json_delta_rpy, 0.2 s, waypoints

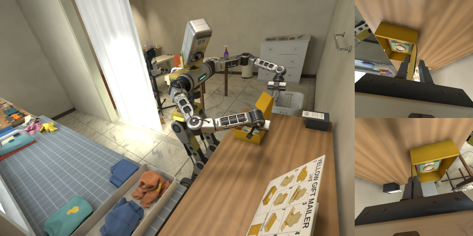R 526 -112 153, 0 65 -76, -100 0 0, 2. L 526 227 180, -1 -64 -77, 100 -2 1, 26. Base. Camera 677 -975 773, -56 64 -52, 80 58 -15

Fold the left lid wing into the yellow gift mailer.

{"right": {"position": {"x": 0.4, "y": 0.4, "z": -0.4}, "rotation": {"roll": 0.0, "pitch": -0.1, "yaw": -0.1}, "grip": 0.00}, "left": {"position": {"x": 1.3, "y": -19.2, "z": -23.0}, "rotation": {"roll": 0.0, "pitch": -0.5, "yaw": -0.4}}, "base": {"forward": 0.4, "left": 0.1, "turn_left": 0.0}}
